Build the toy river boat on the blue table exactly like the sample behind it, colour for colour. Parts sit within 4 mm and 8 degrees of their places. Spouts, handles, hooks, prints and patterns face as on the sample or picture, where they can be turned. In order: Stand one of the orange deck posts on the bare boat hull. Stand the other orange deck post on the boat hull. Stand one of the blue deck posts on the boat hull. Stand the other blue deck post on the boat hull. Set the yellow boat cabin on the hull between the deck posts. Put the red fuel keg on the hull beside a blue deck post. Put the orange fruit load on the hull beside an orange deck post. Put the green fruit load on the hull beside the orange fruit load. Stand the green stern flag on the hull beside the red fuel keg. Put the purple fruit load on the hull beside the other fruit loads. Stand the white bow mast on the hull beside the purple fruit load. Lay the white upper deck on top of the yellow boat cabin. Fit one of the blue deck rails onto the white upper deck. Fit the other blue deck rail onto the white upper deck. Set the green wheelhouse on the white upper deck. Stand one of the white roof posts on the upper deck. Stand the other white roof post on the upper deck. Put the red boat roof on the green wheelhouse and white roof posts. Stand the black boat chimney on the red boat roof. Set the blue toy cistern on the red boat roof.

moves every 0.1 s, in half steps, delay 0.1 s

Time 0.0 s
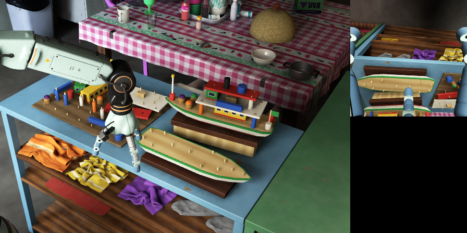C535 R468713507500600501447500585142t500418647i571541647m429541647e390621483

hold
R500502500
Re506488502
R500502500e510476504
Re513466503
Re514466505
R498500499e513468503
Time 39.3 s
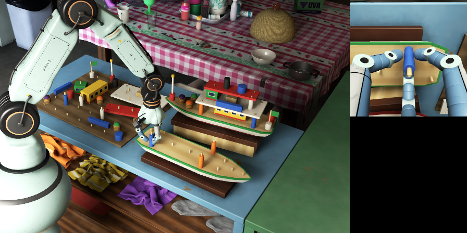C535 R485754577500600501454499589020t500482646i516509647m485508647e433624559

R500478500i500501500
R499458502t500499500
R489438509
R477428520t500497500i503502500m497502500
R453446541
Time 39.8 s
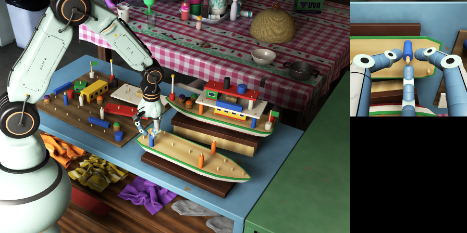C535 R484745578500600501454499589022t500481646i516510647m484509647e428621557

R433476561
R422494570
R422502570
R419506570
R418508572
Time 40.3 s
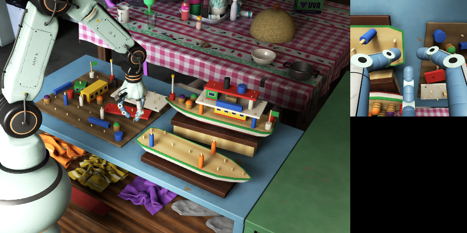C535 R467738594500600501454500589028t500478647i519511647m481511647e414615559

R421508572500502500500
R421508572
R419510570
R419514570
R421514572
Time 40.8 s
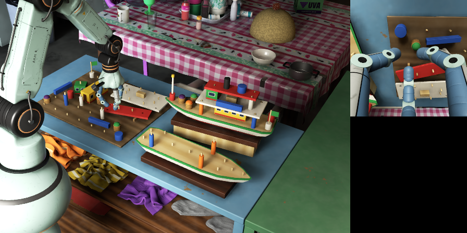C535 R445740613501600500455500589029t500478647i519511647m481511647e407615566

R420516573
R419516570
R421516569
R422518570
R424520569
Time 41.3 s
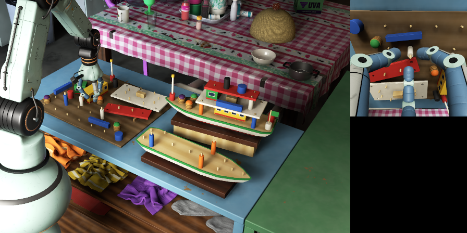C535 R422744632501600500455500589029t500478647i519511647m481511647e402619576

R422522570
R422522570502502501500
R422524570
R426524566
R436522558
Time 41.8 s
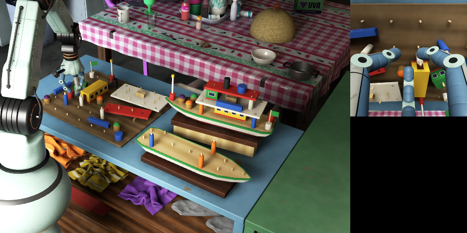C535 R401750651501600500456500590029t500478647i519511647m481511647e395626591

R445520550
R457520537
R469516526
R485508514
hold
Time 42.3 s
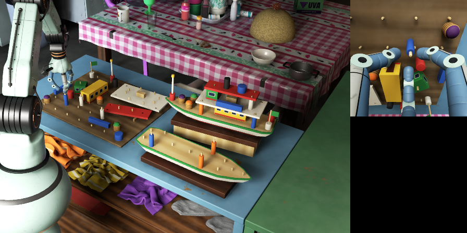C535 R387755664500600500456500590029t500478647i519511647m481511647e389634600

R500500500
hold
R502502501
R506512502
R509524505500500503500
R507536504
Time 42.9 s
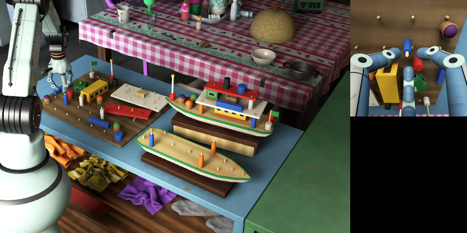C535 R386757664500600500456500590029t500478647i519511647m481511647e389635601

R503544500500500500500
R500538500
R498532499
R500522500
R501516498
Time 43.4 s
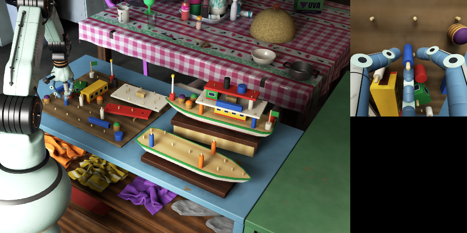C535 R387767665499600500456499590029t500478647i519511647m481511647e390640606

hold
R500502500
Rt500505500i496497500m504497500
hold
Rt500505500i496497500m504497500
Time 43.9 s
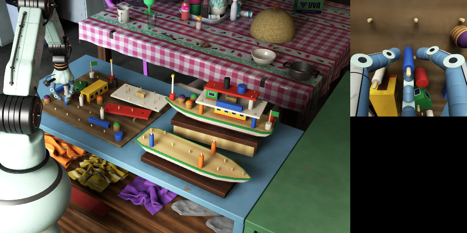C535 R387769665499600501456499590027t500479647i519511647m481511647e390641607

Rt500505500i495497500m505497500
Rt500505500i495498500m505498500
Rt500505500i495498500m505498500
Rt500501499i498499499m502499499
Rt500504497i494496496m506496496
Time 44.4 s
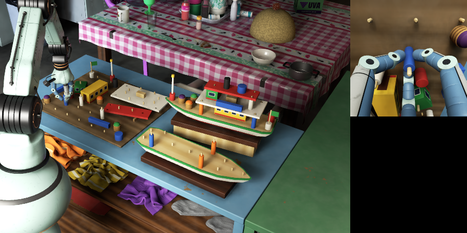C535 R387769665499600501456499590014t500486647i513508647m487508647e390641607

Rt500507496i490494494m510494494
Rt500509496i489493493m512493493
Ri489494494m511494494
hold
hold
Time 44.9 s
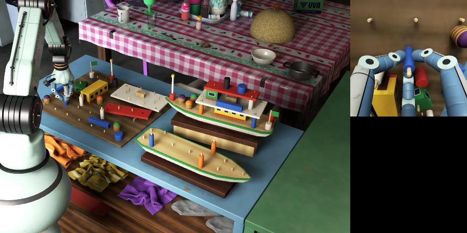C535 R387769665499600501456499590012t500487646i512507646m488507646e390641607

R504480498
R512458492
R537450476
R561452461
R578458451
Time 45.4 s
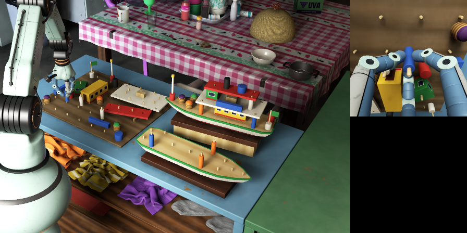C535 R391761662499600501456499590012t500487646i512507646m488507646e392636602

R584460446
R586462445
R589464445498498499500
R589466445
R589468445
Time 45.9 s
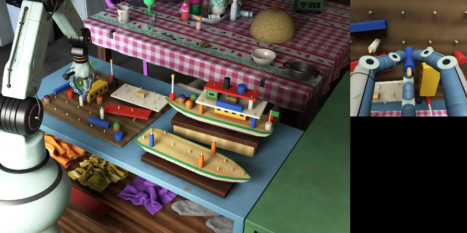C535 R414750648499600501455499589012t500487646i512507646m488507646e401626589

R590474443
R590482443
R591488442
R594492442
R593496440
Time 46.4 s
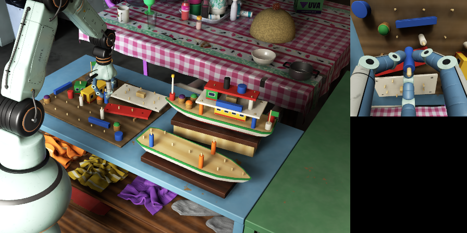C535 R439744632499600501455499589012t500487646i512507646m488507646e410621578

R593496440
R593498443498498499500
R591500445
R591500442
R591500442
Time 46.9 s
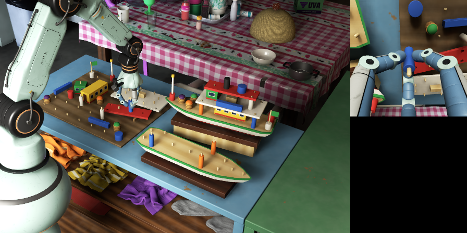C535 R465743616499600501454499589012t500487646i512507646m488507646e420622572

R594504442
R591506445
R582506449
R568508456
R545516470
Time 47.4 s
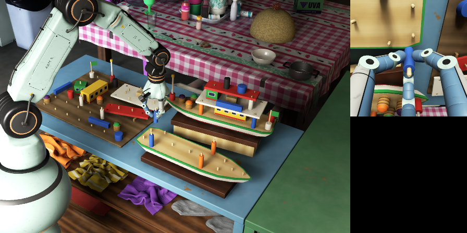C535 R490744601499600501454499589012t500487646i512507646m488507646e432627567

R529522483
R514514493
R501504498498500499500
hold
hold
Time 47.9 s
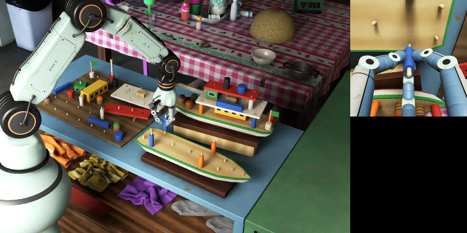C535 R497748596500600500454500589012t500487646i512507646m488507646e437630567

hold
R502504501
R500508503
R499510502
R500510500
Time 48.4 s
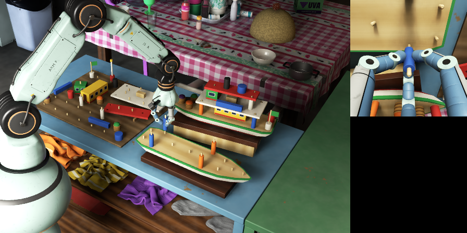C535 R497748596500600500454500589012t500487646i512507646m488507646e438630567

R500510500
R500510500
R500510500
R500510500
R500510500
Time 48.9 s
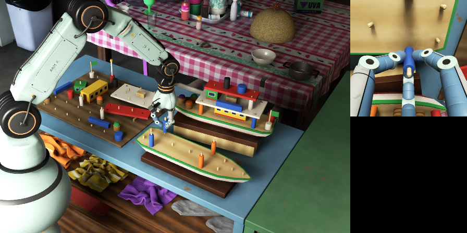C535 R497751596500600500454500589012t500487646i512507646m488507646e439631568

R500510500
R500508500
R500508500
hold
hold
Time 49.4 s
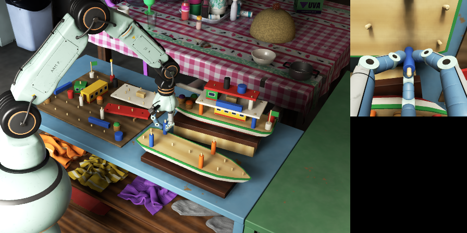C535 R497754596500600500454500589011t500487646i512507646m488507646e440633568

R500500500
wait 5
Rt500504498i495497497m505497497
Rt500501500i499500500m501500500
Rt500498500i502501500m498501500
Rt500496500i503502500m497502500
Rt500496500i503502500m497502500
Rt500497500
Rt500498500
hold
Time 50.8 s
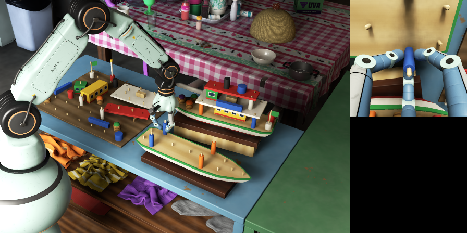C535 R497754596500600500454500589021t500482646i516509647m484509647e440633568

R500490500t500499500
R500470500
R496446505
R489426509500498500500
R476422524500496500500t500488500i510506500m490506500
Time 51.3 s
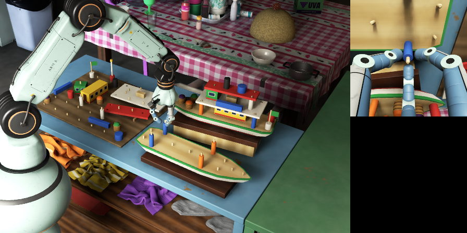C535 R496745597500600500454500589022t500481646i516510647m484509647e437630567

R460426545500492500500t500476500i521512500m479512500
R447442560499490502500t500471500i526515500m474515500
R436460569500488503500t500479500
R431482575502488501500
R431504575500488500500
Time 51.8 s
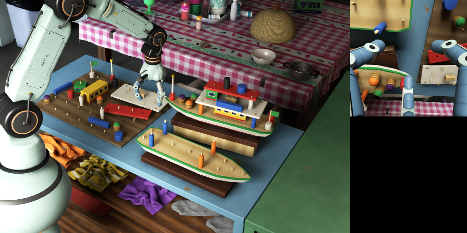C535 R483729611500600500446500584080t500451647i541524647m459524647e424622567

R430516577500488500500
R430522577502488501500
R430524577502488501500
R431524575502488501500
R431526575502488501500
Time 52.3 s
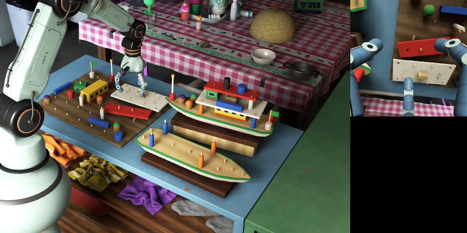C535 R463734632500600500437500578085t500449647i544525647m456525647e418623576

R432528574502488501500
R431530572502488501500
R431530575502488501500
R432530574502488501500
R432532574502488501500
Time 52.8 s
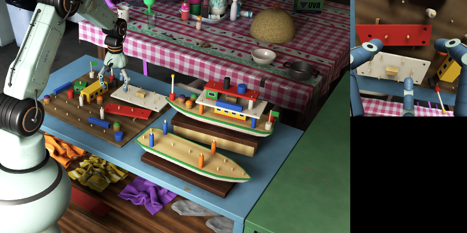C535 R444742653499600500429500570085t500449647i544525647m456525647e414629588

R432534574502488501500
R435534571503488500500
R435536571503488500500
R435536571500488500500
R439536566500490500500
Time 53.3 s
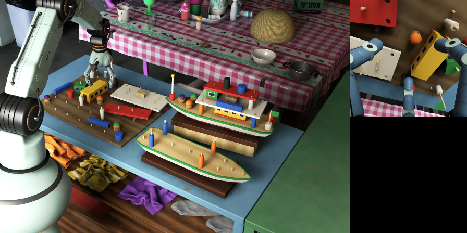C535 R426751673499600500421500561085t500449647i544525647m456525647e408639602

R448532556502492501500
R459528544502492501500
R471524530
R483516517503498500500
R492508506
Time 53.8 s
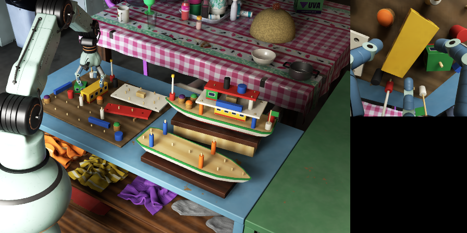C535 R414759685499600500417500556085t500449647i544525647m456525647e402650612

R499500502
hold
hold
R500512500
R500524500500498500500
R500530500
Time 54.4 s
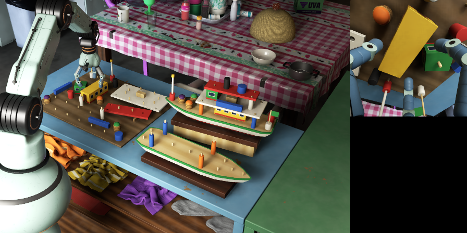C535 R413761686499600501417499556085t500449647i544525647m456525647e402651613

R500528500
R500522500
R500518500
R500514500
R500508500
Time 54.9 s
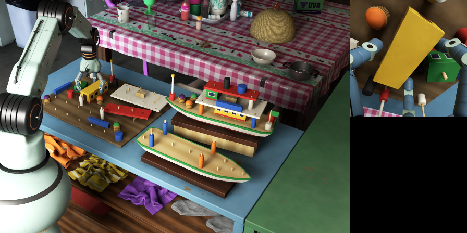C535 R413767686499600501417499555085t500449647i544525647m456525647e402655615

R500504500
hold
Rt500505500i496497500m504498500
hold
Rt500505500i496497500m504498500
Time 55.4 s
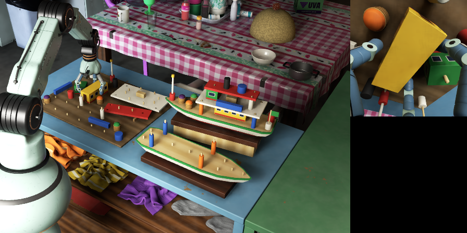C535 R413769686499600501417499555084t500450647i543525647m457525647e402656616

Rt500505500i496498500m504497500
Rt500505500i495498500m504497500
Rt500505500i495498500m504497500
Rt500505500i496497500m505498500
Rt500500499i496497500m500500499
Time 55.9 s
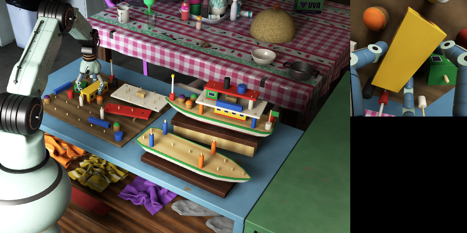C535 R413769686499600501417499555070t500457647i537522647m463521647e402656616

Rt500499500i496497500m499500500
Rt500502500i499499500m501499500
Rt500508499i496497499m507495499
Rt500513497i491494497m513492497
Rt500514497i487491496m514491496
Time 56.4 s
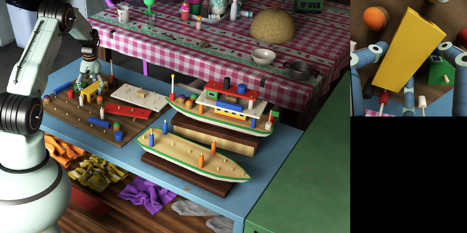C535 R413769686499600501417499555065t500458647i534521647m466521646e402656616

Ri488490496m510491497
Rt500515497i492490497m507490498
Rt500514497i494490498m505490498
Ri495489498m504490498
hold
Ri496488498m504489498
R500488500
R501468498
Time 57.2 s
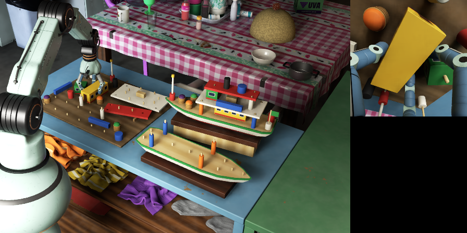C535 R413769686499600501417499555057t500458647i528519646m472519645e402656616

R506446490500504500500i491492497m509493497
R517430475500510500500
R530430454500516500500
R544442432497524500500i493491497m505492498
R552456420497528500500
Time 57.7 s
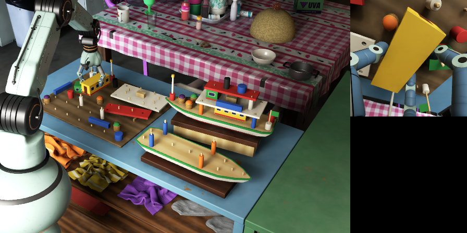C535 R417754680499600501421499561055t500458647i526519646m474520645e403645608

R554466417499530502500
R557470417500530500500
R558470416498530499500i495491497m504490498
R560470417497530500500
R561472415497530500500
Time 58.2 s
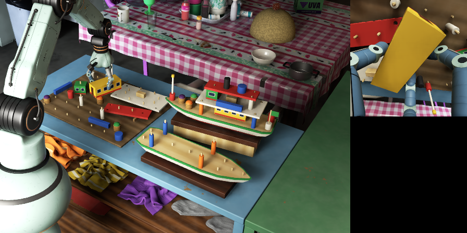C535 R432745658499600501441499580055t500458647i526519645m474519645e409630592

R563474417498532499500i496490498
R563474419498532499500
R564474421497532500500
R566476422497530500500
R569476422498530499500
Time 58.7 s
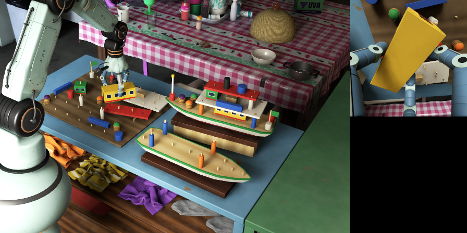C535 R450737635499600501467499594055t500458647i526519645m474519645e413622577

R567478423498530499500
R572478425498532499500i496489498m503490498
R573480426498532499500
R575480427498530499500
R575482430498530499500
